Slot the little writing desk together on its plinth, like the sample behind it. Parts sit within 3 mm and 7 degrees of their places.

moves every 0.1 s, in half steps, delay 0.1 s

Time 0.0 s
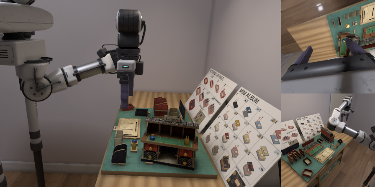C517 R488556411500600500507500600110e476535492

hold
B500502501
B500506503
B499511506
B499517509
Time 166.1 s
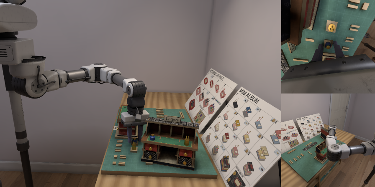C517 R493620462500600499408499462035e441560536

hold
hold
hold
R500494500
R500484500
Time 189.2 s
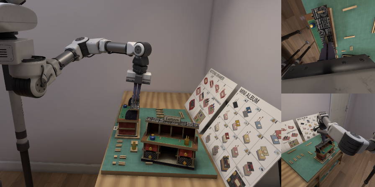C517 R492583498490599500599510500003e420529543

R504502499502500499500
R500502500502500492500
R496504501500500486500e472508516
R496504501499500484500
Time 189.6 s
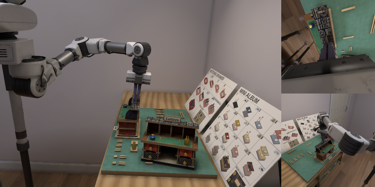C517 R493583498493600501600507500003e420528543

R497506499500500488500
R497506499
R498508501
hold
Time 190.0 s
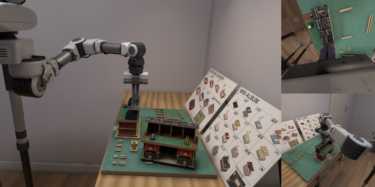C517 R492584498500600501600500500003e415530545

hold
R500504500500500500500
hold
hold
R500504500500500500512
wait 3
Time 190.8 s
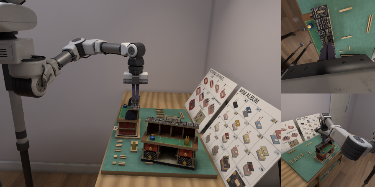C517 R492584498501600501600499500003e415530545

hold
hold
R500492500
R502480499
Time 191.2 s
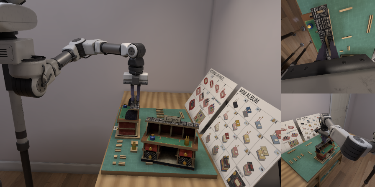C517 R492585498501600501600499500015e415530545

R500468493500508500500
R500454481502518499500
R500458471501526497503
R502478463501532497500
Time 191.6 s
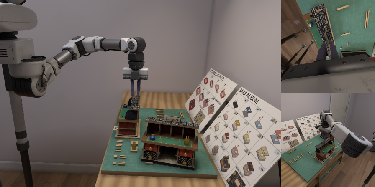C517 R492577496501600501600499491015e415528544

R501498461501534497504
R501508458501536497500
R500512460499536496500
R500512460501536494500
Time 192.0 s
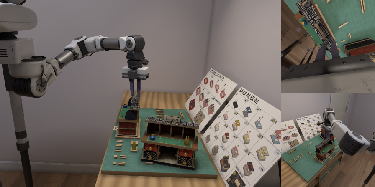C517 R492577487504600501594497466019e419528543

R501512461502536496503
R501512458502538496500e526518495
R501512458502536496500
R500512460502536496500
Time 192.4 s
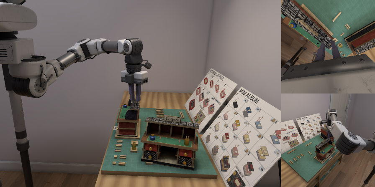C517 R492579479507600500581494442022e424530542

R500510460502536496503
R500512460502536496500
R501512458502536496500
R502512460502536496500
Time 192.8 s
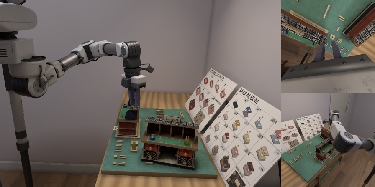C517 R492582470510599500563494423025e429533540

R500512460505536497503
R500512460505536497500
R501510458504536495500
R501510458504536495500
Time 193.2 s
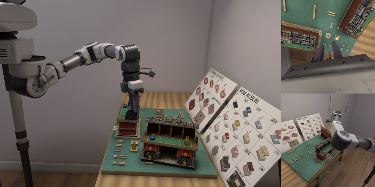C517 R493584461513599500540495409028e435534536

R501514461505536497503
R500520460505536497500
R501536461504534495500
R500562464504532495500
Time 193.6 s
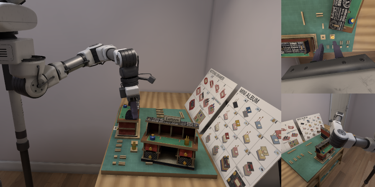C517 R493588453516599500515498401031e440535533

R501580473503524498500e527544490
R499588484502514499500
R500574493
R499550498
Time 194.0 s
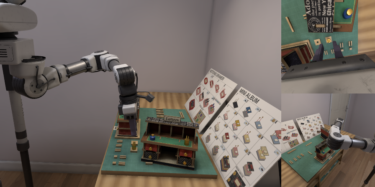C517 R493605448517599500500500400031e446543530

R500526500
R500510500
hold
hold
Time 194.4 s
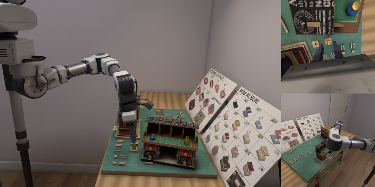C517 R493610448517598500500500400031e446546530

R500508500
R501518502
R498532501
R498540501
R500536500502502499500
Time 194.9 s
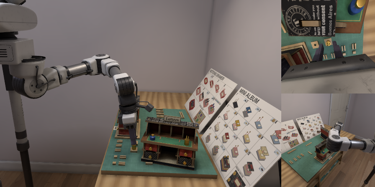C517 R493613448517598500500500400031e447548531

R500524500
R500510500
hold
R501500502
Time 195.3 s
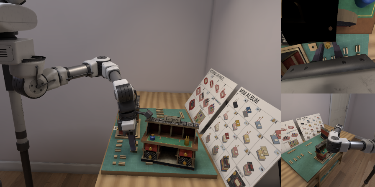C517 R493619448518598500499500400031e447551530

R500500500500500500469
R500500500
hold
hold
hold
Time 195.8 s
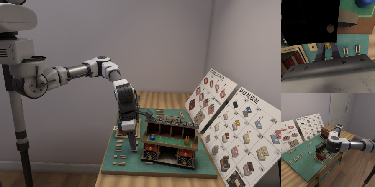C517 R493619448518598500499500400017e447551530

hold
R500494500
R500482500
R499460503
R497436507
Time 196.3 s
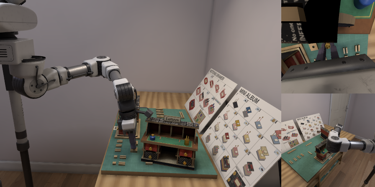C517 R493617448518598500499500400016e447550530

R493418514
R489408527
R484408542
R479414555e445472534
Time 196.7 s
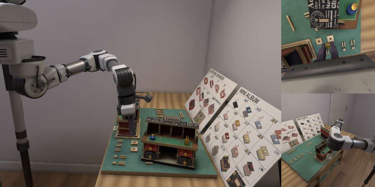C517 R492601451518598500499500400016e443542533

R472424566
R469432573
R466442580
R463454586
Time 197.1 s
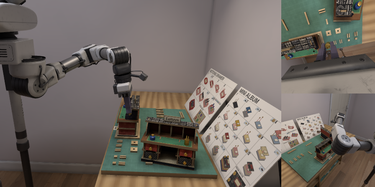C517 R486584465518598500499500400016e429537541

R466488580
R474536565
R484568542
R493572519
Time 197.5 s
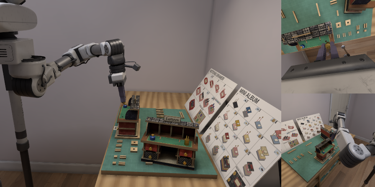C517 R479581481518598500499500400016e412540549

R498558504
R500542500e502526503
R500524500
R500510500
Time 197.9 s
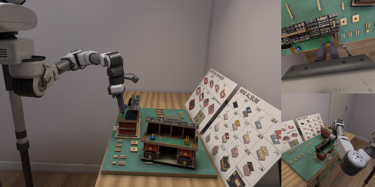C517 R478594483518598500499500400016e409547551

hold
hold
R500504500
R500506500499500498500
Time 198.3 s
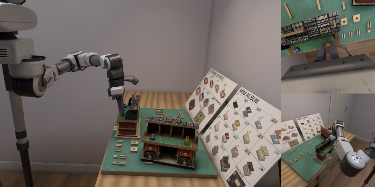C517 R478595483518598500499500400016e409548551

R500508500
R500506500
R500508500
R500510500
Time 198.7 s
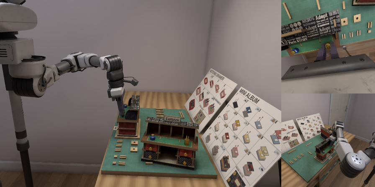C517 R478597483519598500499500400016e409549552

R500510500
R500508500
hold
R500502500
hold
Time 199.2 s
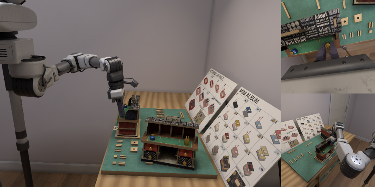C517 R478598483519598500499500400016e409549552

hold
R500502500500500500513
hold
hold
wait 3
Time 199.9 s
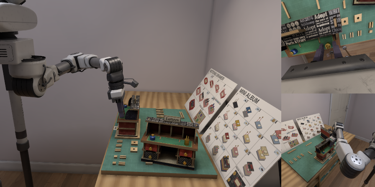C517 R478599483519598500499500400029e409549552

R500494500
R500484500
R500468500
R497450499
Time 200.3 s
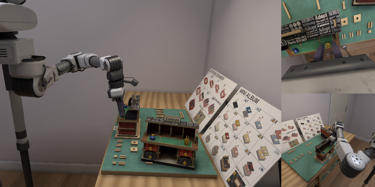C517 R478597483519598500499500400029e409549552

R483434497
R462428494
R447436492
R440452489
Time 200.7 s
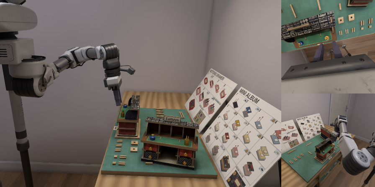C517 R473583482519598499499500400029e407542551

R448470491
R465482494
R482490498
hold
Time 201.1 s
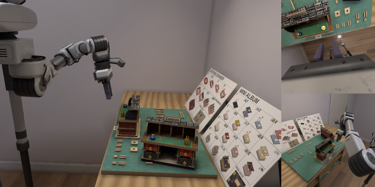C517 R463576481519598500499500400029e400539552

hold
hold
hold
hold
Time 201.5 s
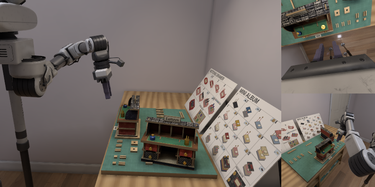C517 R463576481519598499499500400029e400539552

hold
hold
hold
hold
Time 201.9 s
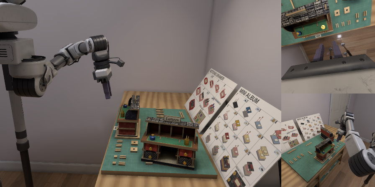C517 R463576481519598499499500400029e400539552

done
